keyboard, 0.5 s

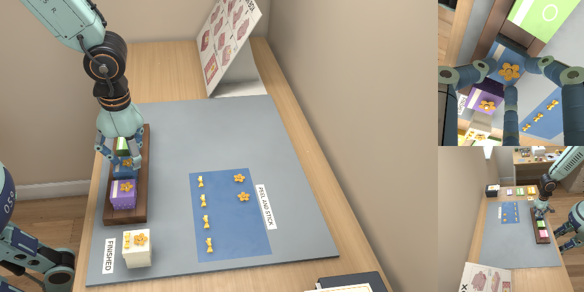R -200 582 622, 1 100 0, 99 -1 11, 37, tips 0 -27 147, 23 13 147, -23 13 146. Base. Camera 673, 1 66 75, 100 -1 0

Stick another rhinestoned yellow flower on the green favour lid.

> d31 r25 s4 q2 x1
